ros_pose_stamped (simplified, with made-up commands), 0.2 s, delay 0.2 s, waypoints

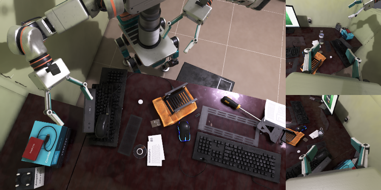R 530 -604 465, 76 3 -65, 40 -81 44, 128. L 451 -133 421, 35 -84 -42, -92 -38 -1, 103. Camera 764 -463 1111, -25 14 -96, 49 87 0
right_pose: {position: {x: 0.5296, y: -0.6041, z: 0.4650}, orientation: {x: 0.861, y: 0.287, z: 0.404, w: 0.119}}
right_gripper: {position: 0.1278}
left_pose: {position: {x: 0.4510, y: -0.1328, z: 0.4211}, orientation: {x: 0.698, y: -0.470, z: 0.451, w: 0.297}}
left_gripper: {position: 0.1033}

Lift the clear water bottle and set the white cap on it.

right_pose: {position: {x: 0.5935, y: -0.6009, z: 0.3810}, orientation: {x: 0.879, y: 0.240, z: 0.402, w: 0.092}}
right_gripper: {position: 0.1248}
left_pose: {position: {x: 0.4634, y: -0.1871, z: 0.3229}, orientation: {x: 0.719, y: -0.475, z: 0.426, w: 0.276}}
left_gripper: {position: 0.0868}
